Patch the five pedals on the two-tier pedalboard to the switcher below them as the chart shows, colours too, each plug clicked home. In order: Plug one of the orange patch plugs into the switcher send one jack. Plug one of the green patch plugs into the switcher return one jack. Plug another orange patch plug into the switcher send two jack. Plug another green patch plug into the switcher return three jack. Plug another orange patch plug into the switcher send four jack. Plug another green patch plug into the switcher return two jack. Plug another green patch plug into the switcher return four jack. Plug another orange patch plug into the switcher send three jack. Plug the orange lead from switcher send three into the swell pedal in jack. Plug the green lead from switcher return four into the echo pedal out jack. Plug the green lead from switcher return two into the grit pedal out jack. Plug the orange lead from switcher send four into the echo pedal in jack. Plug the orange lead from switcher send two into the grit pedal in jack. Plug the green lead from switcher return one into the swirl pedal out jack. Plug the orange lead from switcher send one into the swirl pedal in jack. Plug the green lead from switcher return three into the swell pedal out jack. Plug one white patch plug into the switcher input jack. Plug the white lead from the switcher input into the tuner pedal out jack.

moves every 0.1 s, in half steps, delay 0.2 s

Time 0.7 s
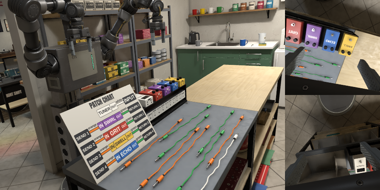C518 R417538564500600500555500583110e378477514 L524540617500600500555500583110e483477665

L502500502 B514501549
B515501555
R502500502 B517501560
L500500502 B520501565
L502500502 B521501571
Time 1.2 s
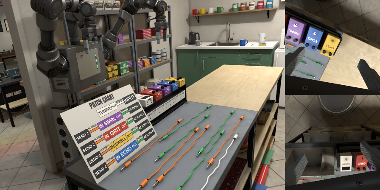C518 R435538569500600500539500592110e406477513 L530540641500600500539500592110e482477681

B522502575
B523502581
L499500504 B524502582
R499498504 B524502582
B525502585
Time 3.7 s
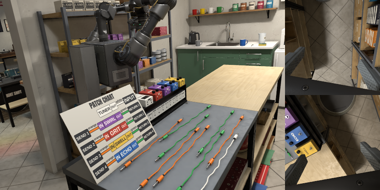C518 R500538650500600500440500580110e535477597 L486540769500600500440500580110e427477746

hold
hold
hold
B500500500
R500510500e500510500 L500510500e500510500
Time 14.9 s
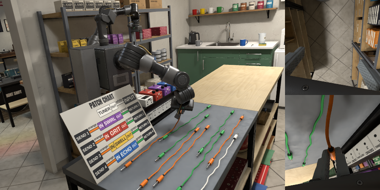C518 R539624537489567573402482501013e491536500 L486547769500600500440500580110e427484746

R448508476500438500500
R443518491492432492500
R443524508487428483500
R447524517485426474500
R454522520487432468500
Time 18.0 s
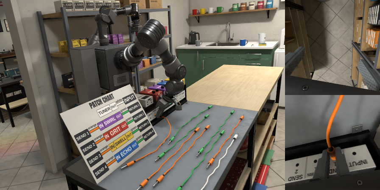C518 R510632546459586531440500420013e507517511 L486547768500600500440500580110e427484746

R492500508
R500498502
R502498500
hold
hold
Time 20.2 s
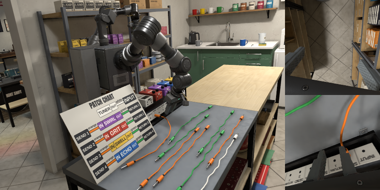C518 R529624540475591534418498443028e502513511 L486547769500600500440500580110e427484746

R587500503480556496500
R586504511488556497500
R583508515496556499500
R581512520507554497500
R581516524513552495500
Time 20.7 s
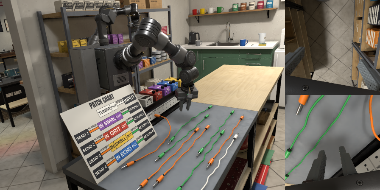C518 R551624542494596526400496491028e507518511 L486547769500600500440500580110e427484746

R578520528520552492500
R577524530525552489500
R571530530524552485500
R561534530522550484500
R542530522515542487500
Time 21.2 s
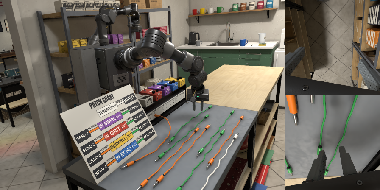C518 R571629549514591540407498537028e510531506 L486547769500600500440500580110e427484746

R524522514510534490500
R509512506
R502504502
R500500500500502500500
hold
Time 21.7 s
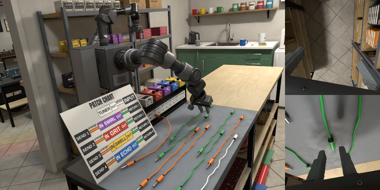C518 R579634553533585542421500561028e510537505 L486547769500600500440500580110e427484746

hold
hold
R506520508
R513538515498502500500
R514544518
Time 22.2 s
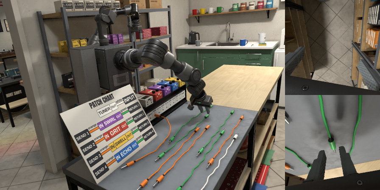C518 R579635553533585542422500562028e510538505 L486547769500600500440500580110e427484746

R511534513500502500500
R506520508
R503508503
hold
hold
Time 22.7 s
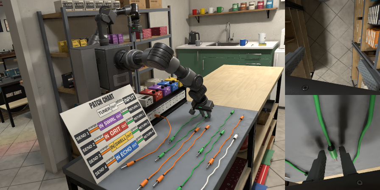C518 R582643556533585541422500563028e516542506 L486547769500600500440500580110e427484746

hold
R500500502500500500472
hold
hold
hold
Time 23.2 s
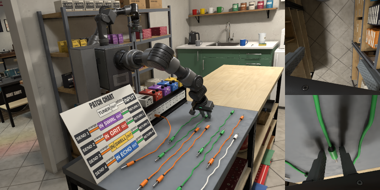C518 R582643556533585541422500563028e516543506 L486547769500600500440500580110e427484746

hold
hold
R498498500
R498486498
R497472497500498500500
R489454493502486498500e469480491
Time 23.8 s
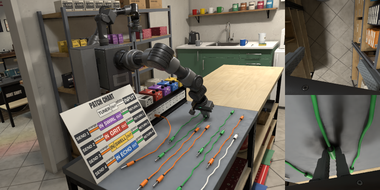C518 R582643556533585541422500563013e516542506 L486547769500600500440500580110e427484746

R480442489507472495500
R467440484513458495500
R455448480517450496500
R448458476524444495500
R440466474525442497500
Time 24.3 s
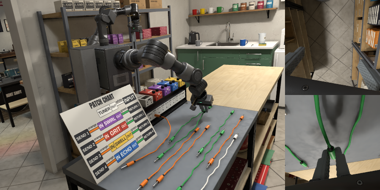C518 R577631554526581552411499545013e507536504 L486547769500600500440500580110e427484746

R434474473525442499500
R428482473522444503500
R424490475518444504500
R423496478511444505500
R420502482504442501500
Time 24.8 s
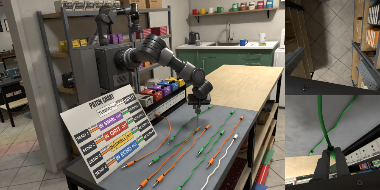C518 R561623547494568573400496496013e510531507 L486547769500600500440500580110e427484746

R421508486496444499500
R420514492489444493500
R424518499484444490500
R429520506483444484500
R435522514482446481500
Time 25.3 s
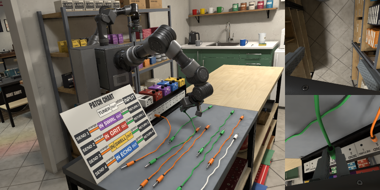C518 R539626543460571558416497445013e523520518 L486547769500600500440500580110e427484746

R443522524484454480500
R453520528487466483500
R468514525491480486500
R481508518494494490500
R493502511
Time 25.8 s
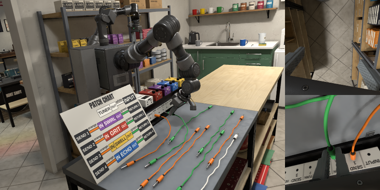C518 R526630547455583534440500420013e526513524 L486547769500600500440500580110e427484746

R497500503500500498500
hold
R500500500
hold
R498500502
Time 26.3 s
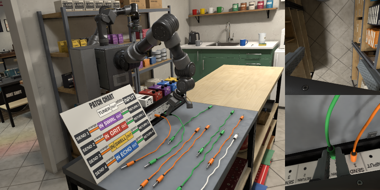C518 R525631549458585532441501419013e525512524 L486547769500600500440500580110e427484746

R492500506498502500500
R488500509
R485500511
R480500514
R475500519
R472500522
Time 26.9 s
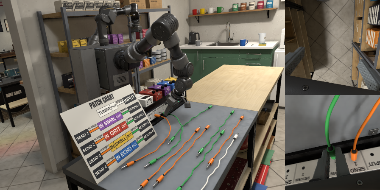C518 R522631551458585531440500420013e524511524 L486547769500600500440500580110e427484746

R470500526
R470500524
R470498522
R480498516
hold
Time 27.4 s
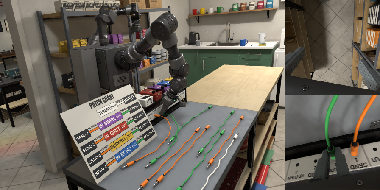C518 R516631555459586531440500420013e523510524 L486547768500600500440500580110e427484746

R490498508
R500498502
R502498498
R505498497
hold
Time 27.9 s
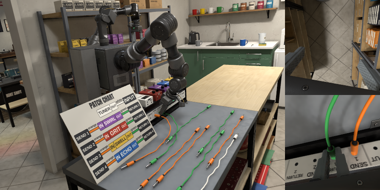C518 R516631555458585531440500420013e523511524 L486547769500600500440500580110e427484746

hold
hold
R503498497500500500515
hold
hold
R502498498
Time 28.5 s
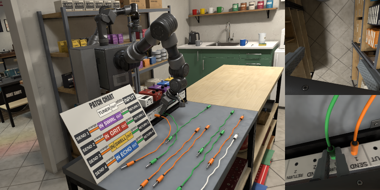C518 R517631555458585532440500420019e523511523 L486547769500600500440500580110e427484746

hold
hold
hold
R510494492
R520484482498502500500
R536474469498516498500
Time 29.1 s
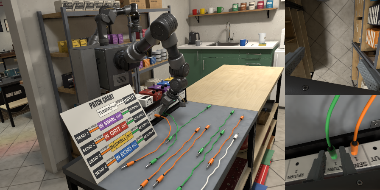C518 R517631555458585532440500420028e523511524 L486547769500600500440500580110e427484746

R548470460499534494500
R556472451496554489500
R557476447495566487500
R556482441493574484500
R557488437491576486500
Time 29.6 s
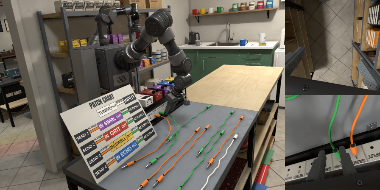C518 R528625546472588539421502439028e512505521 L486547769500600500440500580110e427484746

R554494434490572490500
R552498432493568494500
R548506433498562498500
R544512432504556501500
R541520436509550504500
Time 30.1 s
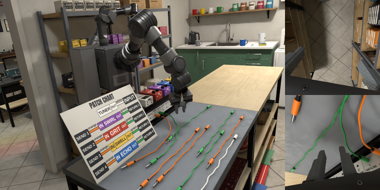C518 R543623530507591540400508498028e497508513 L486547769500600500440500580110e427484746

R540526439513546505500
R538538449516544504500
R533544462516544502500
R525538481512538501500
R515528495508532500500
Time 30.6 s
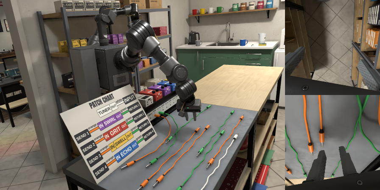C518 R553630515521587544409502540028e495523505 L486547769500600500440500580110e427484746

R508514502504518499500
hold
hold
hold
hold
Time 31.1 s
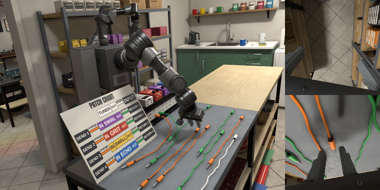C518 R556635514529585544417499556028e493528503 L486547769500600500440500580110e427484746

R503518505498502500500
R508538512498504500500
R511542517
R511534513500502500500
R506520508
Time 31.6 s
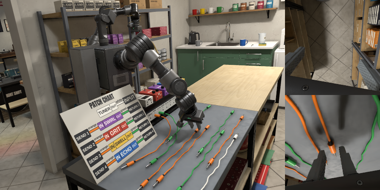C518 R558640515530585543418500558028e495531502 L486547769500600500440500580110e427484746

R503510505
hold
hold
hold
hold
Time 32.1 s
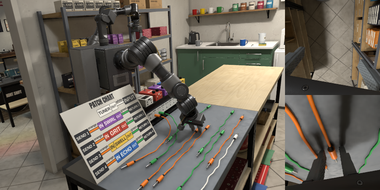C518 R559643517531585543419500558028e497534502 L486547769500600500440500580110e427484746

R498500500500500500472
hold
hold
hold
hold
hold
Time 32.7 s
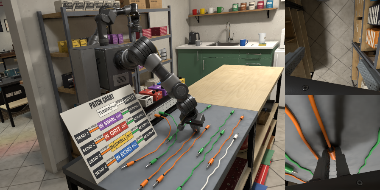C518 R558643516531585543419500558013e496534502 L486547769500600500440500580110e427484746

R500492500
R500480500
R499462504502492500500
R495446511504476499500
R491438523510456502500
R486438534514440503500
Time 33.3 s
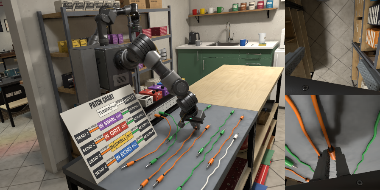C518 R558636517528585546415500552013e496529503 L486547769500600500440500580110e427484746

R481446547519430508500
R475460558520426511500
R467474564518426512500
R463488565514428511500
R459496563510430510500
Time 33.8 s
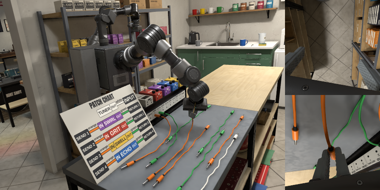C518 R552624529489578562401490496013e512521511 L486547769500600500440500580110e427484746

R460504559505436507500
R461510557500440500500
R461514553497444493500
R462516551497448485500
R462518549496452481500e528470547
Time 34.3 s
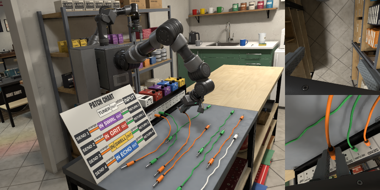C518 R541626545453576546422488439013e532516527 L486547769500600500440500580110e427484746

R463518547497458479500e518472539
R465518547499466479500e509478525
R472514541500480482500
R481510529501494488500
R490504516502502492500
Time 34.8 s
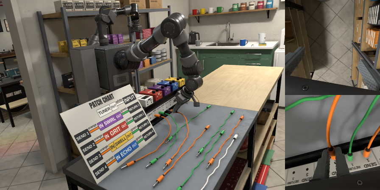C518 R533630556455584531441498419013e536510535 L486547769500600500440500580110e427484746

hold
hold
R500500500
hold
R498500502
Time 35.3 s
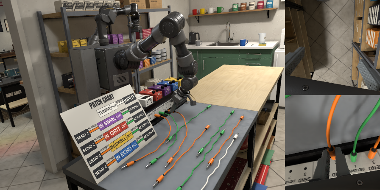C518 R532631558458585532440501420013e534510534 L486547769500600500440500580110e427484746

R493502505498500502500
R488502508
R487502511
R485500513
R480498518
